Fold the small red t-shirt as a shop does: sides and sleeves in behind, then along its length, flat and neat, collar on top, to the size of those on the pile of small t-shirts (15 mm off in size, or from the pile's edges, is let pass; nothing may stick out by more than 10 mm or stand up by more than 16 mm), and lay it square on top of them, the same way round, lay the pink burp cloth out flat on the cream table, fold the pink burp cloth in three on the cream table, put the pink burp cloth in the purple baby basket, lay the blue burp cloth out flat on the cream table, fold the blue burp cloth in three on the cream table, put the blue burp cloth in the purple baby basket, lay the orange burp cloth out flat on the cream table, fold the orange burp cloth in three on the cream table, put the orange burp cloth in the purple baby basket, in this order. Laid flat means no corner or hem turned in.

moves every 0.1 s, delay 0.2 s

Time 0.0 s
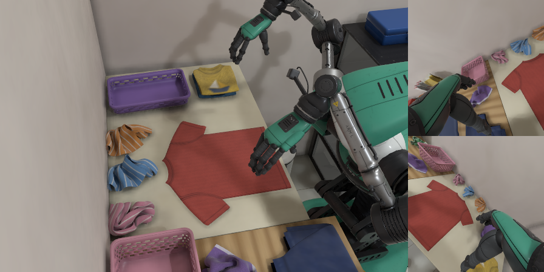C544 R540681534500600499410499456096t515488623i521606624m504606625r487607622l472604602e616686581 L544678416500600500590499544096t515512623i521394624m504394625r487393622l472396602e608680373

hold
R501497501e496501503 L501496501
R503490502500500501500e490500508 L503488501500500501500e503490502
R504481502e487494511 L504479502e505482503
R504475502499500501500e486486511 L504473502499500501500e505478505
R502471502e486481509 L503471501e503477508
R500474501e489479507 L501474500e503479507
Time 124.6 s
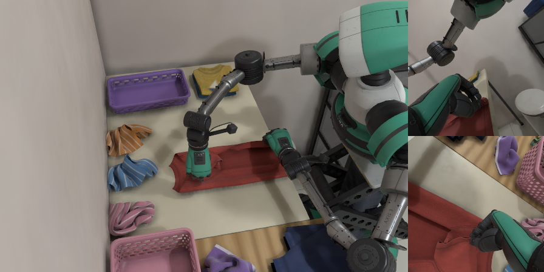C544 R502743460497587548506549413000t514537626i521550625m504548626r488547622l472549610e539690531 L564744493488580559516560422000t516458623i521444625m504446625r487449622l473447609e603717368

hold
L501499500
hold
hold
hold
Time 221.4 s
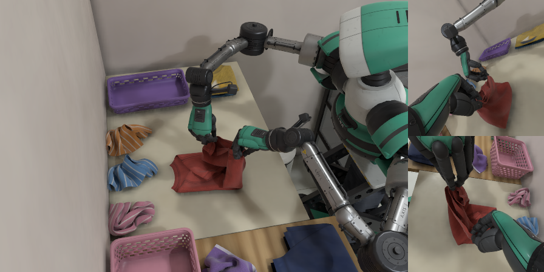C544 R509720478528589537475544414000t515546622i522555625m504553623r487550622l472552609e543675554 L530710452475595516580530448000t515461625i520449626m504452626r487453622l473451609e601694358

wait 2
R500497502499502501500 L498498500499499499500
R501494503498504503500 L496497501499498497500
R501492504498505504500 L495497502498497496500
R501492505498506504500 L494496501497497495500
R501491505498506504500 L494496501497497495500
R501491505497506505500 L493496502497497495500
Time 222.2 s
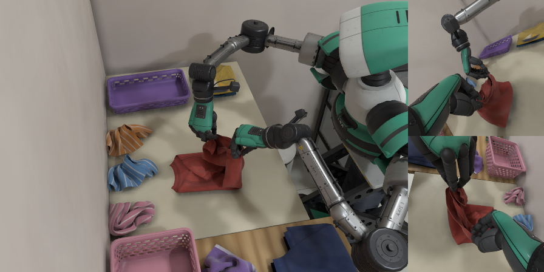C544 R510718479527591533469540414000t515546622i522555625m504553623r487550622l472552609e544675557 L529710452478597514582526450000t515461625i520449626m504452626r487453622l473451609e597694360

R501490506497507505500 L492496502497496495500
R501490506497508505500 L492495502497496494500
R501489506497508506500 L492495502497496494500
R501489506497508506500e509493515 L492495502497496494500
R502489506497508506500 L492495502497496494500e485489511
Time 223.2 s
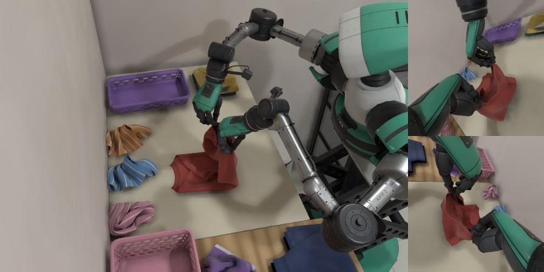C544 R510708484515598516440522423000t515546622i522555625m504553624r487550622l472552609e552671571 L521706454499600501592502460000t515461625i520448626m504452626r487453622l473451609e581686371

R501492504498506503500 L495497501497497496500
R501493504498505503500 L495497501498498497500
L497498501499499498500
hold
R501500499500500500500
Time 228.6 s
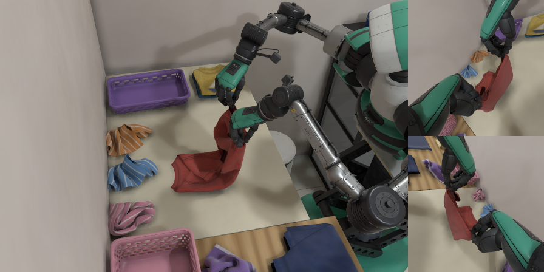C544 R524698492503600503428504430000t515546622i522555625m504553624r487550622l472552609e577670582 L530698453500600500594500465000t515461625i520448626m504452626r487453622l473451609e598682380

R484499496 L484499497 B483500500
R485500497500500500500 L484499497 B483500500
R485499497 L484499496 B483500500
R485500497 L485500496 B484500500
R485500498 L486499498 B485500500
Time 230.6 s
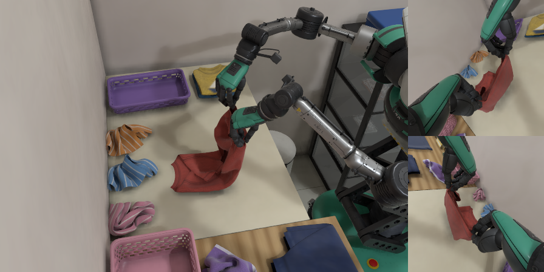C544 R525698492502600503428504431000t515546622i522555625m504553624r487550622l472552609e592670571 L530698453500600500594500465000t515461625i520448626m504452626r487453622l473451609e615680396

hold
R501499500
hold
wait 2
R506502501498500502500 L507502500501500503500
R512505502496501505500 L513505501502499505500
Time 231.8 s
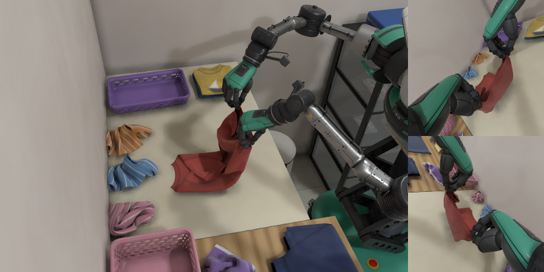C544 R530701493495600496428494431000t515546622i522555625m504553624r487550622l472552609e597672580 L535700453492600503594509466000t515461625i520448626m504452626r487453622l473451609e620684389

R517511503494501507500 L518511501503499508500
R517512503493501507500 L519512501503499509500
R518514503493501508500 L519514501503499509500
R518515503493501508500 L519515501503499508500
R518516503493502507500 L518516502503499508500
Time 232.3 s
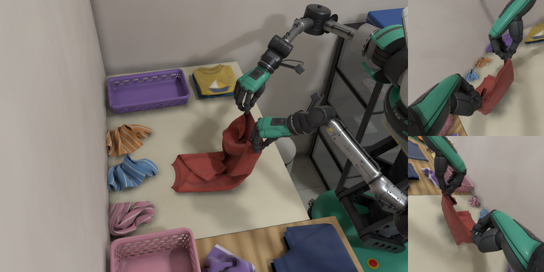C544 R538706494482597484428476434000t515546622i522555625m504553624r487550622l472552609e606677591 L544706454476597508592525469000t515461625i520448626m504452626r487453622l473451609e629692380

R517517503494502507500 L518517502503499508500
R517519503495501506500 L518518502503499508500e520511488
R517520503495501506500 L518519501503499507500
R516520503495501506500 L517520501503500507500
R515520502496501506500 L516521501502500507500
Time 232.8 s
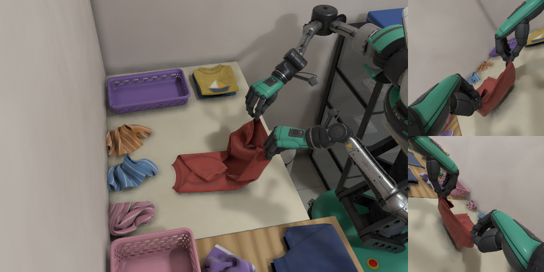C544 R547715495469591473431459440000t515546622i522555625m504553624r487550622l472552609e616682600 L553715455461591512587541472000t515461625i520448626m504452626r487453622l473451609e640699373

R515521502496501506500 L515521501502499507500
R514521502495501506500 L514520502502499507500
R512520503495501506500 L513520501502499507500
R511518503496501506500 L512519501502499507500
R510518502496500506500 L510518501502499506500
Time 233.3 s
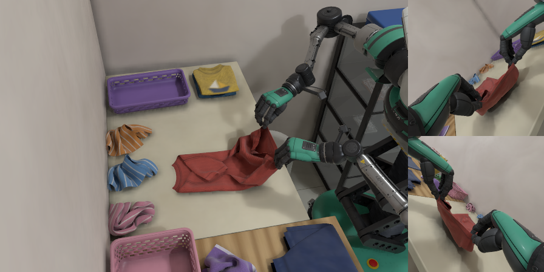C544 R555726496459585466435447446000t515546622i522555625m504553624r487550622l472552609e624686604 L561725456449585515581553475000t515461625i520448626m504452626r487453622l473451609e650707370

R509517501497500506500 L509517501502500506500
R508517501497500505500 L508517501502500506500
R508515501496500504500 L508517501502500505500
R507515502497500504500 L507516501502500505500e512508502
R506515502497500505500 L506515501502500505500
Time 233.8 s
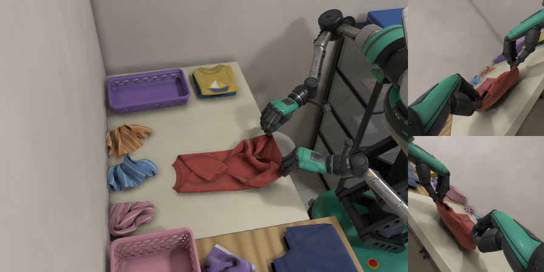C544 R560735496451578460440437451000t515546622i522555625m504553624r487550622l472552609e627690605 L566735457439578517574563478000t515461625i520449626m504452626r487453622l473451609e659715371

R506514501497499504500 L505514500501500505500
R504509500498499502500 L503510500501500503500
hold
hold
hold
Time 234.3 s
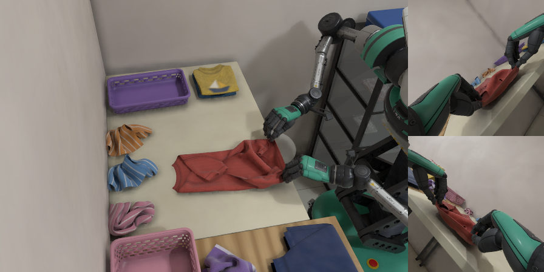C544 R564742497447572455445431454000t515546622i522555625m504553624r487550622l472552609e629693605 L569742457433572519569569480000t515461625i520449626m504452626r487453622l473451609e665719372

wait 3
R500502501 L501501499
R501504501 L501503498
R501506501 L502505498
R501506502 L502506498
R501506502 L502506497
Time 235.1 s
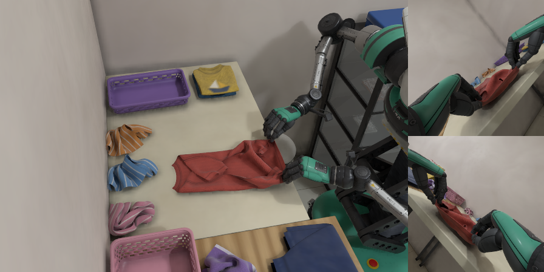C544 R564743497447572455445431454000t515546622i522555625m504553624r487550622l472552609e629694605 L569743457433572520569569480000t515461625i520449626m504452626r487453622l473451609e666719372

R501504501t502508497 L502505497
Rt502504498i499494498m501500500r500502500l500502500
R500499500t501495501i499500500m500503501r500506500l500505500 L501501500
R498497499t500488503i499505501m500507502r500507500l500508500
R497496498t501489503m500505502r500507500l501506500
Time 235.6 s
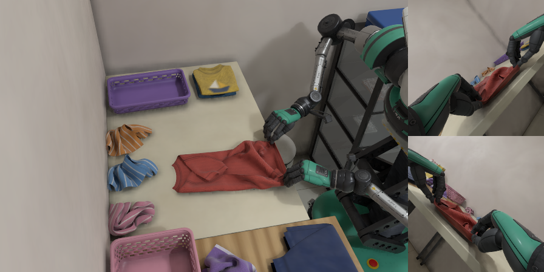C544 R564745498447572455445431454000t515546622i522555625m504553624r487551622l472553609e629695605 L570745456433572520569569480000t515461625i520448626m504452626r487453622l473451609e667719372

R497497498t501486502i500510500m500508501r500508500l499509500
R499497498t500496501i500502500m500502500r500504500l500504500
R504498501t500494500i500506500m500506500r500507500l500507500
R509498504t500496500i500504500m500506500r500506500l501506500
R515498508m500505500
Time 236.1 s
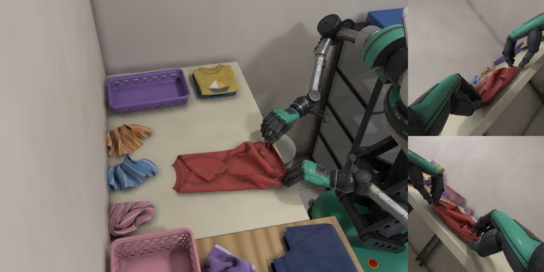C544 R563744497447572455445431454017t515531625i521563625m504562625r487562622l472564609e628695605 L570745456433572520569569480000t515461625i520449626m504452626r487453622l473451609e667719372

R516497509t500499500i500500499m500501500r500501500l500501500
R509493508503498498500t500497500i500503500m500503500r500503500l500503500
R499488507505497495500t500498500i500502500m500501500r500502500l500501500
R493483508507496492500t500494500i500506501m500505500r500505500l500505500
R493481508507495491500t500498500i500502500m500501500r500501500l500502500
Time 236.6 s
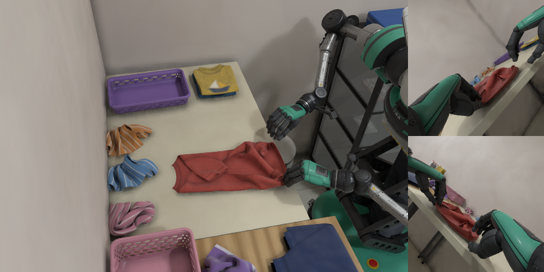C544 R569742501448573456444432452025t515527625i521566625m504567625r487567622l472570609e633690608 L570745456433572520569569480000t515461625i520449626m504452626r487453622l473451609e667719372

R494481507506495492500t500494500i500505500m500505500r500505500l500506500
R495484506505495494500t500496500m500504500l500504500
R497490503503497496500 L500500500
hold
hold
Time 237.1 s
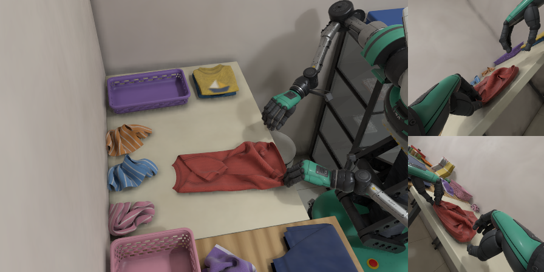C544 R566734504461584461441445440037t515520625i521573625m504573626r487574622l472576610e637682610 L570745456433572520569569480000t515461625i520449626m504452626r487453622l473451609e667719372

hold
R494500497503499497500
R487500494506497494500r500501500
R484499492508496493500
R484499491509495492500t500499500i500501500m500501500l500501500e475505490
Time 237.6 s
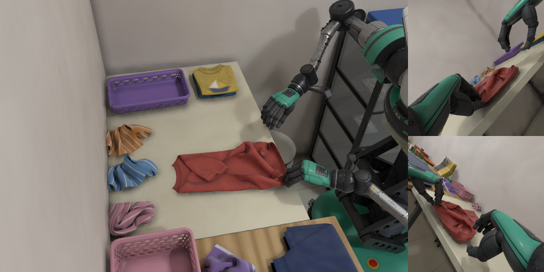C544 R565733504464586463440449438040t515519625i521574625m504574626r487575622l472577610e636682609 L570745456433572520569569480000t515461625i520449626m504452626r487453622l473451609e667719372

R485500490510494491500
R485500490510494491500
R487502489510494490500
R487503489511494490500
R489510490511495491500
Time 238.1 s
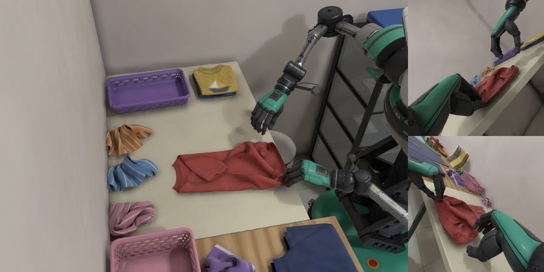C544 R556734500480595476441469426041t515519625i521575625m504575626r487576622l472578610e622686603 L570745456433572519569569480000t515461625i520449626m504452626r487453622l473451609e667719372

R492516491509496493500
R495520493507497494500
R498519496505498496500
R499517499
R500514500501500500500
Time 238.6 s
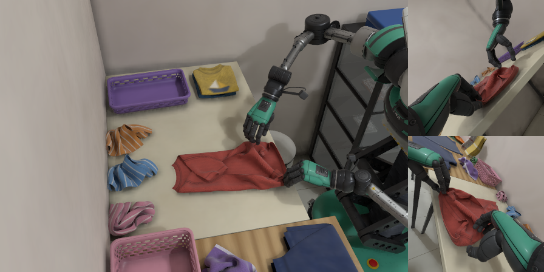C544 R552740496496600493445492417042t515519625i521575625m504575626r487576622l472578610e609688593 L570745456433572520569569480000t515461625i520449626m504452626r487453622l473451609e667719372

R500508501
R500503500
hold
hold
hold
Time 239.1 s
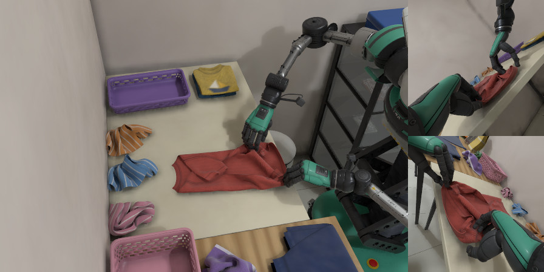C544 R551746495497600496445495417042t515519625i521575625m504575626r487576622l472578610e607690591 L570745456433572520569569480000t515461625i520449626m504452626r487453622l473451609e667719372

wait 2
R500501501
R500502501t500502500i500498500m500497500r500498500l500499500
R501502500t500506499m500498499r500494500l500494500
Rt500502500i500498500m500498500r500498500l500499500
Rl500499500
hold
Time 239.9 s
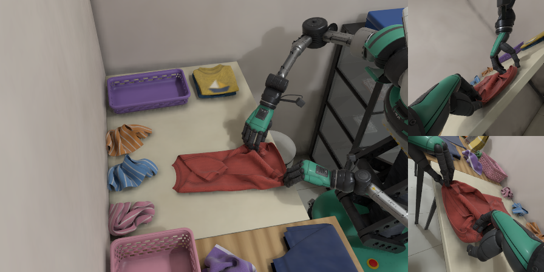C544 R551747495497600496445495417036t515522624i521573625m504573625r487572622l472574610e608691592 L570745456433572520569569480000t515461625i520449626m504452626r487453622l473451609e667719372

Rt500501500i500499500r500496500l500496500
R500500501t501507499i500496499m500498499r500494500l500494500
Rt500502500i500498500m500497500r500498500l500499500
Rt500504500i500498500m500498500r500497500l500497500
Rt500507499i500496500m500497500r500497500l500497500
Rt501515497i500492499m500496499r500496500l501496500
Rt501516496i500491498m500494499r500497500l501496500
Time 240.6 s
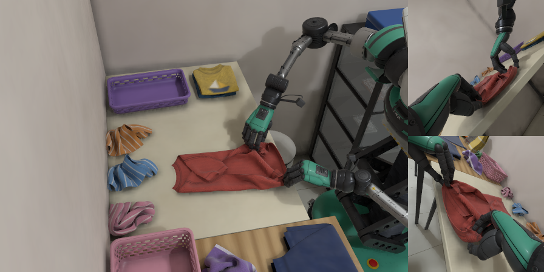C544 R551747496497600496445495417031t515525624i521570625m504571625r487569622l472571610e608691592 L570745456433572520569569480000t515461625i520449626m504452626r487453622l473451609e667719372

Rt501512496i500492498m500494499r500497500l500496500
Rt501507498i500494499m500495499r500496500l500496500
R501499501t500504499m500496499r500496500l500497500
Ri499497500l500497500
Rt500504499i499496499m500497500r500497500
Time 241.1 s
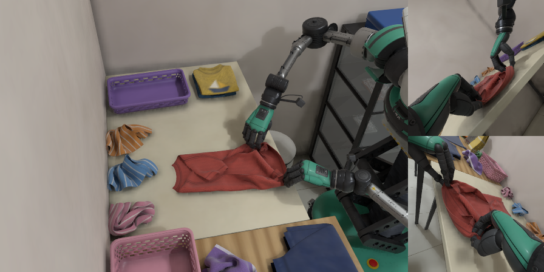C544 R551747496497600496445495417004t516542620i521560623m504563624r487563622l472564610e608691592 L570745456433572520569569480000t515461625i520449626m504452626r487453622l473451609e667719372

Rl500498500
Rt501505499i500495499m500498500r500498500l500498500
Rm500498500r500498500
R501500501t501506498i500494498m500497499l500498500
Rr500498500l500498500
Ri500493498
hold
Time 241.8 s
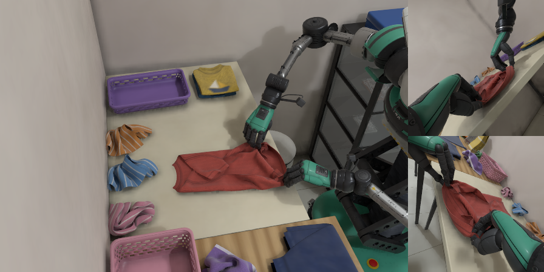C544 R552747496497600496445495417001t516543621i521559624m504559624r487557622l472560610e608690592 L570745456433572520569569480000t515461625i520449626m504452626r487453622l473451609e667719372

R501497500
R501495501t501507498m500498500r500499500l500499500
R501493502
R502493502m500497500
R502492502t500508497i499492497r500499500l500499500
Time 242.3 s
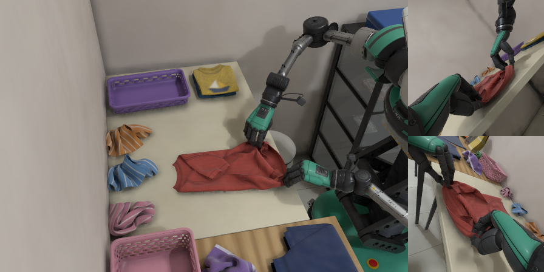C544 R552746496497600496445495417000t516543621i521559625m504558624r487556622l472558610e608690592 L570745456433572520569569480000t515461625i520449626m504452626r487453622l473451609e667719372

R502492503e501493502
R501493503m501497499r500499500
R501494502
hold
R501498500
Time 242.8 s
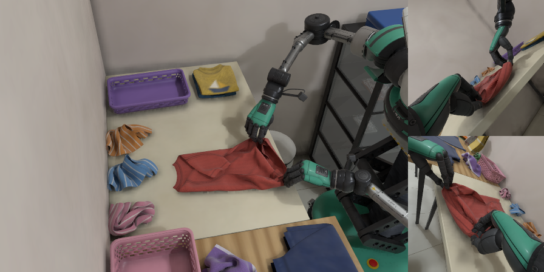C544 R553742498497600496445495417000t516543622i520559625m504557625r487555622l472557610e609688594 L570745456433572520569569480000t515461625i520449626m504452626r487453622l473451609e667719372

Rl501499500
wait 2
R501500501498497500500
R501500502496494501500
R501500503495493501500
R501499503495492501500
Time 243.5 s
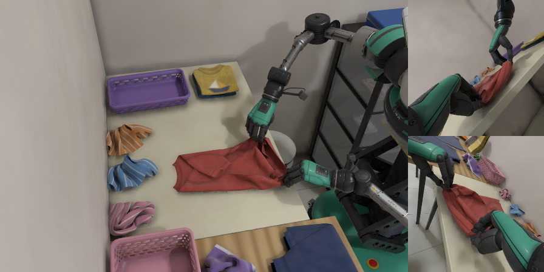C544 R553742498497600495446494416000t516543622i520559625m505557625r487554622l473556610e610688594 L570745456433572520569569480000t515461625i520449626m504452626r487453622l473451609e667719372

R501500503494492502500
R501500503494492502500
R501500503494491501500
R502500503493490501500
R502500504493489501500
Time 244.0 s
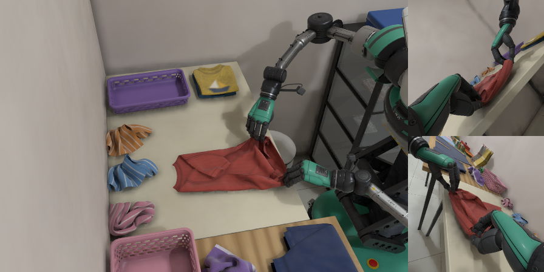C544 R553742499496599484459484410000t516543622i520559625m505557625r487554622l473556610e613688597 L570745456433572520569569480000t515461625i520449626m504452626r487453622l473451609e667719372

R501500504492489502500
R501500504492489502500
R501500504492489502500
R502500504492489502500
R502500503492489502500
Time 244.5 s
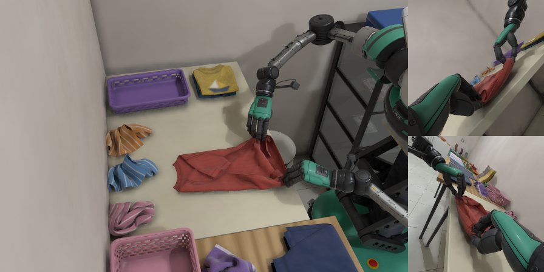C544 R554742500498596471477471407000t516543622i520559625m505557625r487554622l473556610e615691598 L570745456433572520569569480000t515461625i520449626m504452626r487453622l473451609e667719372

R501500503493489502500
R501500503493489501500
R501500503493490501500t500508497
R501500503494491501500
R501501503495492501500
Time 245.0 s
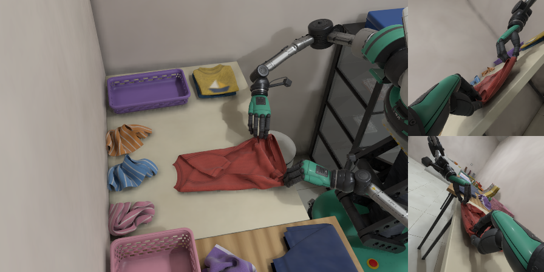C544 R555742502502591458497458409000t516544622i520559625m505557625r487554622l473556610e615695597 L570745456433572520569569480000t515461625i520449626m504452626r487453622l473451609e667719372

R500501503495493501500
R501500502495493501500
R501500502495493501500
hold
Ri500491497
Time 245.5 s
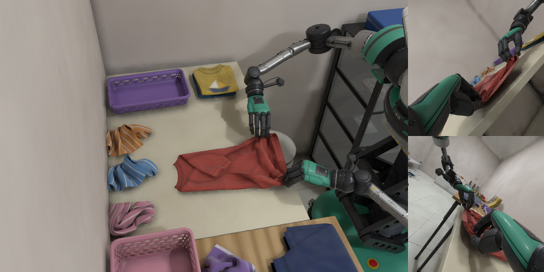C544 R555742503507586450511449415000t517544621i520559625m505557625r487554622l473556610e614699594 L570745456433572520569569480000t515461625i520449626m504452626r487453622l473451609e667719372

hold
hold
R501501500 L502500500
R503502500 L503500501
R504503500 L505499501
R504504499 L505499501
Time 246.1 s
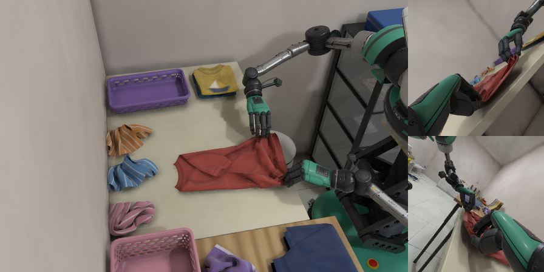C544 R556742503509585448514447416000t517544622i521560625m505557625r487554622l473556610e613700593 L570746456433572520569569480000t515461625i520449626m504452626r487453622l473451609e668719372

R504504499500499500500 L505499501
R504504500 L505500501
R504503500e501497502 L505500501
R503503499 L505500501
R502501499t499504499i500493498m500499499r500501500l499502500
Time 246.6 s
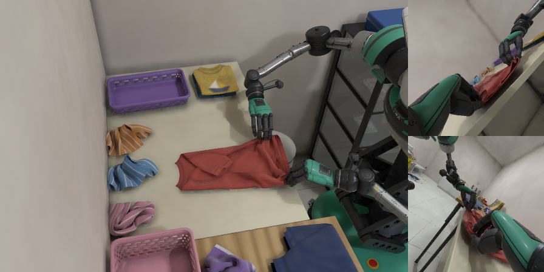C544 R558744503509585448514447416000t517544622i521559625m505557625r487554622l473556610e614701594 L573745457433572520569569480000t515461625i520449626m504452626r487453622l473451609e669719371

R501499499t499495501i500498499m499502500r500505500l500505500
R500498499t498487503i500504501m499507501r500508499l500507500
R500498498i500503500m500505501r500506500l500506500
R500498498t499486502i500508501m500508501r500509500l501507500
R500497498t500496500i500502500m500501500r500503500l500504500
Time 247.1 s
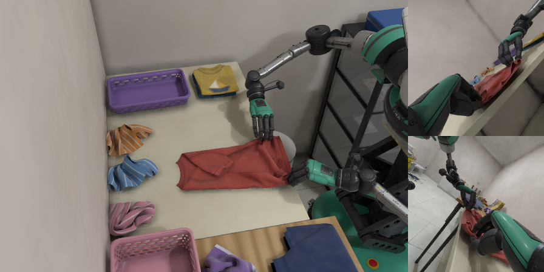C544 R558745502509585448515447416010t515536624i521561625m504561625r487560621l473561610e614700594 L574745457433572520569569480000t515461625i520449626m504452626r487453622l473451609e670719371

Rt500494500i500506500m500506500r500507500l500508500
R501498500t500494500i500506500m500506500r500507500l499508500
R501497506r500506500
R500495512500501500500t500499500i500501500m500501500r500501500l500501500
R501494516500502500500t500499500i500501500m500501500r500501500l500501500
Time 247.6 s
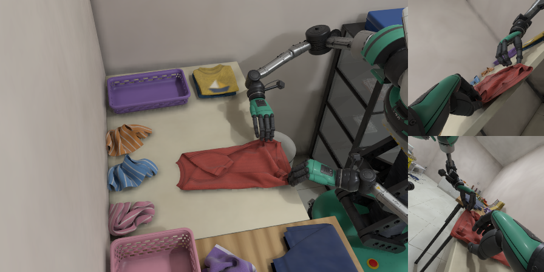C544 R559744502509585448515447416030t515524625i521569625m504570625r487570622l472572610e614700594 L574745457433572520569569480000t515461625i520449626m504452626r487453622l473451609e670719371

R503492517499504500500t500499500i500502500m500502500l500501500
R504489518498509500500t500498500r500502500l500502500
R505487518497513500500
R506485516497513500500t500498500i500502500m500502500r500502500l500502500
R506485514497513500500t500498500r500502500
